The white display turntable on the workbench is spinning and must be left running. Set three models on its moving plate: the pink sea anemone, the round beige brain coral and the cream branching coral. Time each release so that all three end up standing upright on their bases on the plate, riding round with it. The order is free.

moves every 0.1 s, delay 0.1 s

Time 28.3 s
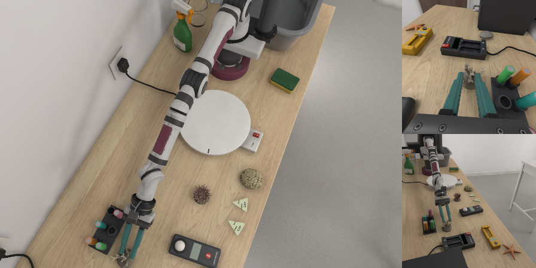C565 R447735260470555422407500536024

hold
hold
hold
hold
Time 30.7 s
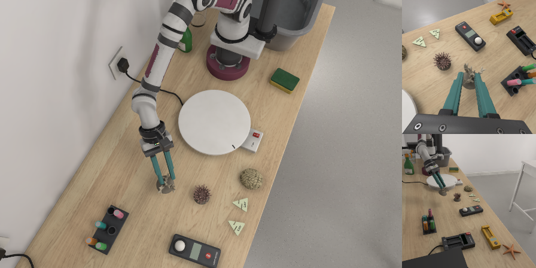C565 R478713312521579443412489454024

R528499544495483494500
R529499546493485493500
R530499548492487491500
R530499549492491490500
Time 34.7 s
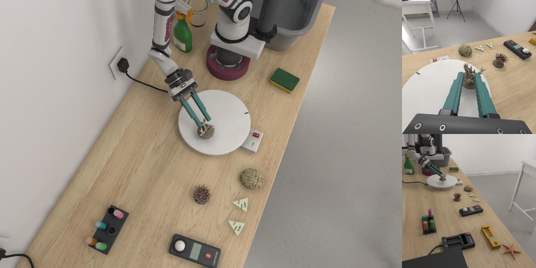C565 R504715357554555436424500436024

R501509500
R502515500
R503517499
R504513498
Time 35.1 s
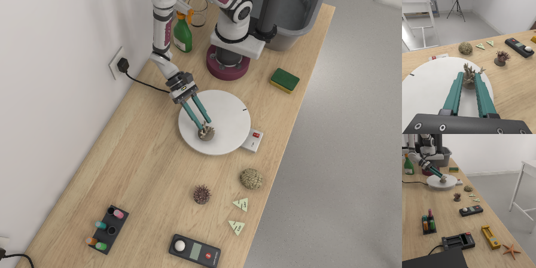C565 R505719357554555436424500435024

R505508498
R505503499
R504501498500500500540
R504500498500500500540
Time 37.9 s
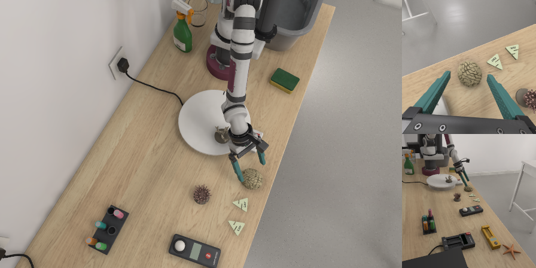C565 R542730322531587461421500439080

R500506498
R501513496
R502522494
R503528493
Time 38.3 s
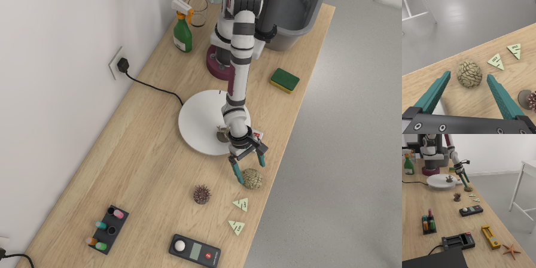C565 R542734321531587461421500439080

R503524494
R502515496499500500496
R501507498
R501503499
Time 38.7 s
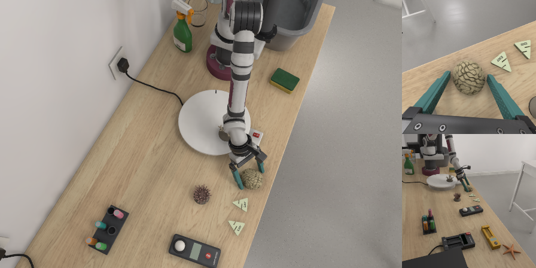C565 R543743319531587461421500439079

R500501500500500500496
hold
R500499500500500500496
hold
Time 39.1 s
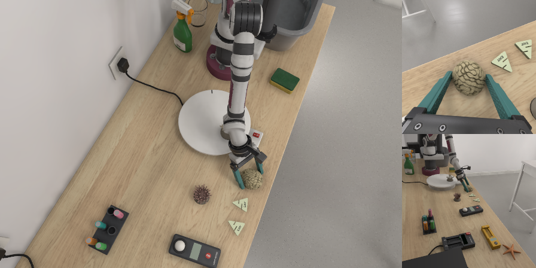C565 R543743318531587461421500439071

hold
R500500500
R500500500500500500496
hold
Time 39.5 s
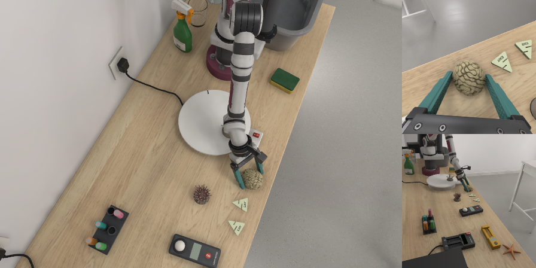C565 R543743318531587461421500439071

hold
hold
R499494500
R499488501
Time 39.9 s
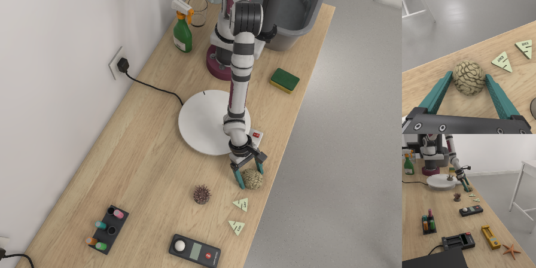C565 R543743318531587461421500438071

R498477502500501500500
R496468504500503500500
R492460508500505500500
R488456513501506500500
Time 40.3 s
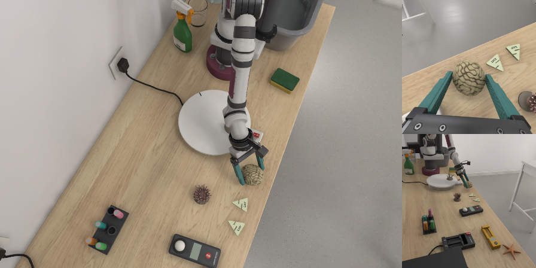C565 R542732320529587459419500441071

R481459519501507500500
R474467526500509500500
R469478531500510500500
R466487534501509500500
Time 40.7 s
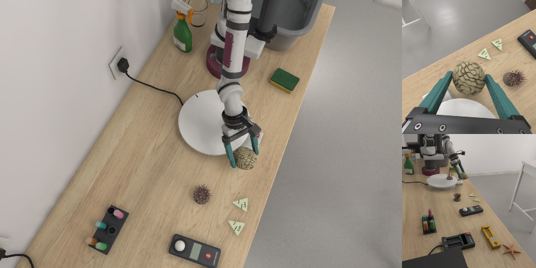C565 R533716329525586456413500451071

R464495537501509500500
R464500537501509501500
R467502534501507501500
R472502529501505501500
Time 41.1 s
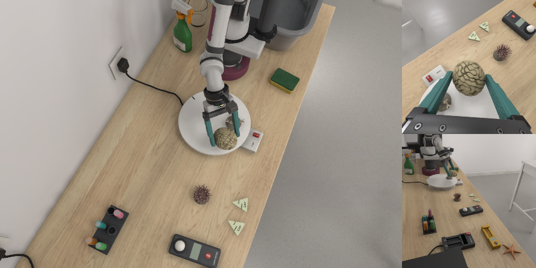C565 R518713343519586453408500462071

R481501520
R488501513501502500500
hold
hold
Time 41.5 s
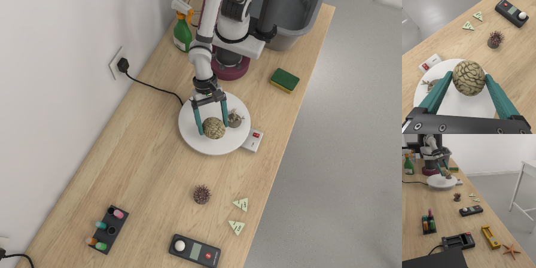C565 R510713351517587453406500466071

hold
hold
hold
hold
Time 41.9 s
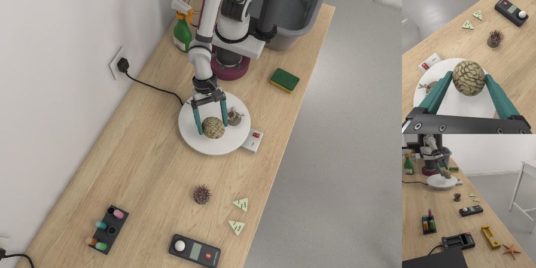C565 R510714351517587453406500466071

R500501501
R500505500
R500510500
R500520500
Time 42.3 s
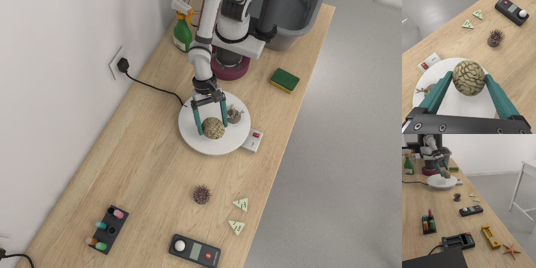C565 R510715351517587453406500466071

R500528500
R501530500
R503526501
R504517501
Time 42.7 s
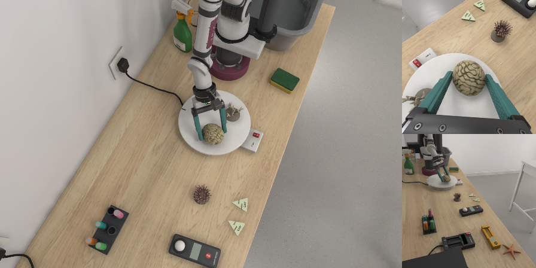C565 R511727351517587453406501466071

R504510500
R505504500
R505501500500500500510
R505500500
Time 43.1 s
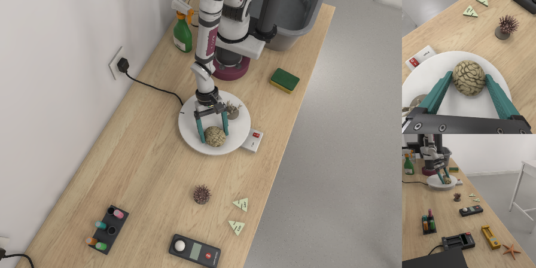C565 R513730351517587453406500466071

R505500500
R505499501
R505499501
R505495500
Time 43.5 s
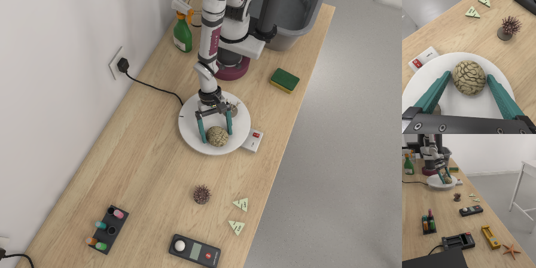C565 R515730351517587453406500466080

R505488500
R505476501
R504468498
R498470483500501500500
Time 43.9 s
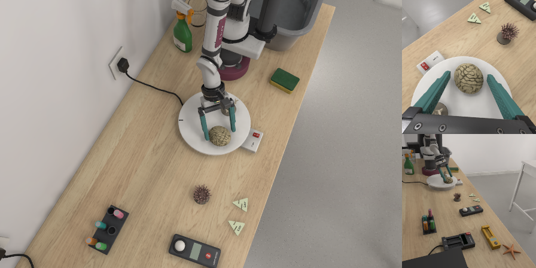C565 R517723351517587453406500466080

R492477467500503500500
R487486457499504500500
R483494452499505500500
R481501450499506500500
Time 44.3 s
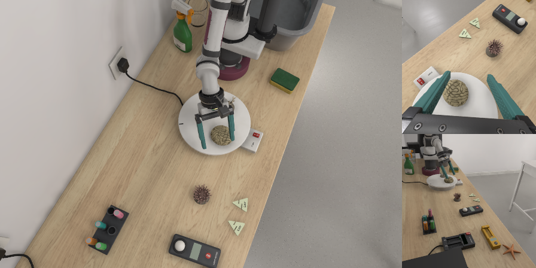C565 R513715337515587452405500470080

R481505450499507499500
R482512452498507499500
R484519455498506500500
R487524463498505500500
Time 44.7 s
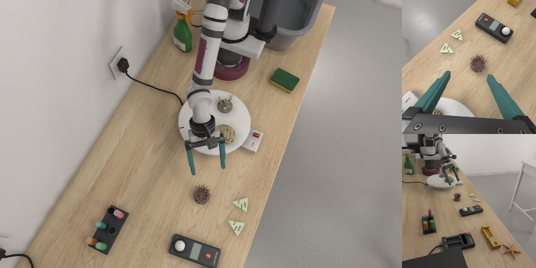C565 R506719317511586451402501479080

R490525472499504500500
R493520481499503501500
R496514489
R498507495499501500500
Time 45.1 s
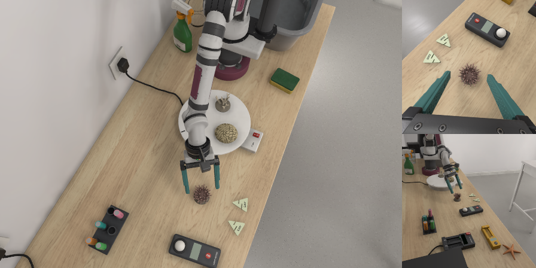C565 R502728306508586450401500483080

hold
hold
hold
hold
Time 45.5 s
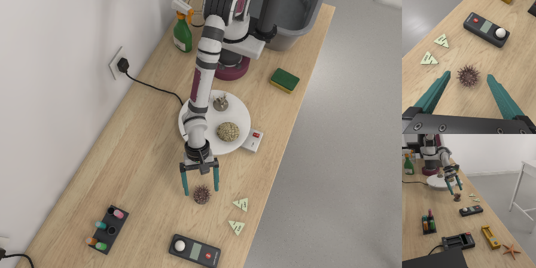C565 R502729305508586449401500484080

R501505499
R501511497
R501518494
R502523491500500500496
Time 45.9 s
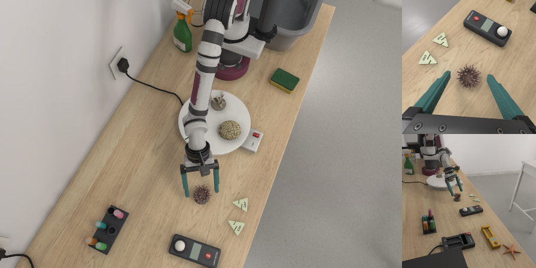C565 R502732304508586449401500484080

R501521492
R500515495
R500508498499500500496
R500504499
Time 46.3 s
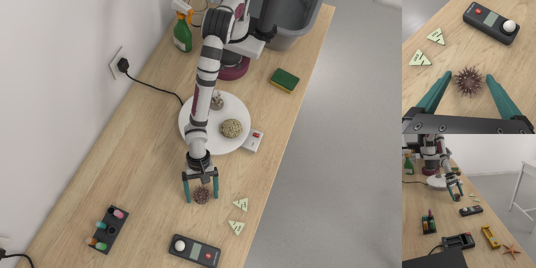C565 R502740302508586449401500484072

R500501499500500500496
hold
R500499500500500500496
hold
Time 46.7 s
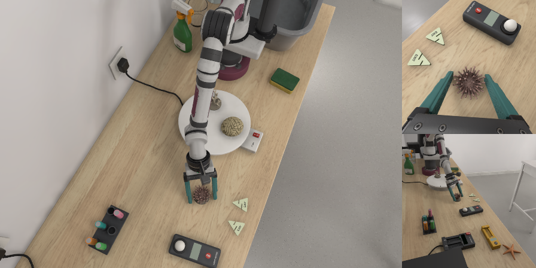C565 R503741301508586449401500484064

R500500500500500500496
hold
R500500500500500500496
hold
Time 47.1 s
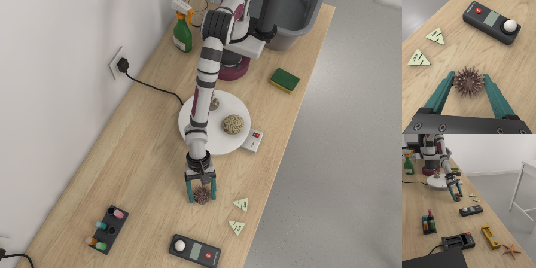C565 R503740301508586449401500484061

R500500500500500500496
hold
hold
R500496500
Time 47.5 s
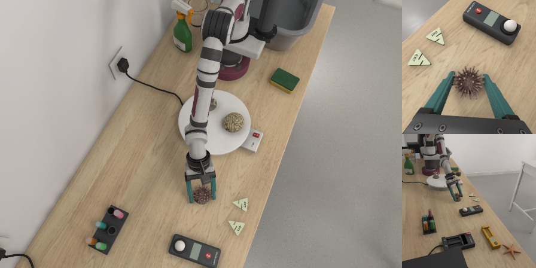C565 R503740301508586449401500484060

R500490501
R501479503
R502468505500499500500
R503460511500497500500
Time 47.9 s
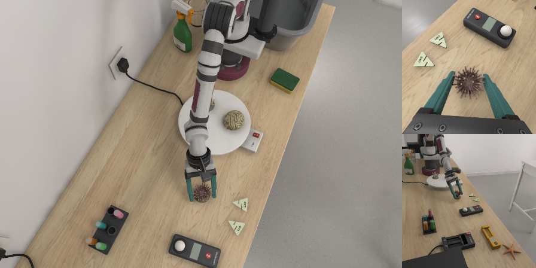C565 R503734302508585449401500484060

R504456517501495500500
R507459527501494500500
R509466536501494500500
R512477543501494499500
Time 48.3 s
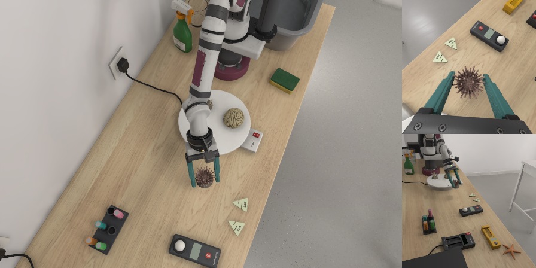C565 R505716311511585449403499477060

R513487548501493499500
R513495551501493500500
R513500552501493500500
R512502548501495499500
